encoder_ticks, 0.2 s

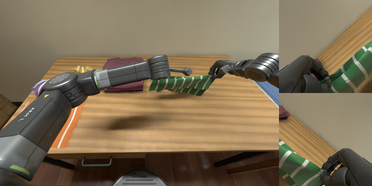R joints 101 75 -102 105 59 -43 42, 567 -380 978, 22 1 -98, 97 5 22, 0, tips 17 45 122, 22 58 126, 4 61 124, -13 55 122, -28 56 109. L joints 81 5 -79 90 30 -85 72, 566 -100 977, 22 -3 -98, -96 15 -22, 0, tips 17 -43 122, 21 -57 126, 3 -55 125, -13 -50 122, -27 -52 109. Torso joints 285. Base. Head 0 46. Camera 122 -3 1374, 65 0 -76, 0 -100 0
3200,2897,883,3242,2723,1564,2531,0,17,45,122,22,58,126,4,61,124,-13,55,122,-28,56,109,2972,2104,1149,3073,2385,1085,2870,0,17,-43,122,21,-57,126,3,-55,125,-13,-50,122,-27,-52,109,285,0,0,2048,2048,2569

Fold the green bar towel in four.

3186,2909,883,3244,2696,1591,2543,0,17,57,116,21,45,121,5,58,123,-13,55,122,-27,56,109,2966,2099,1136,3074,2357,1094,2888,0,17,-57,116,20,-43,121,4,-51,123,-13,-50,122,-27,-52,109,285,0,0,2048,2048,2569
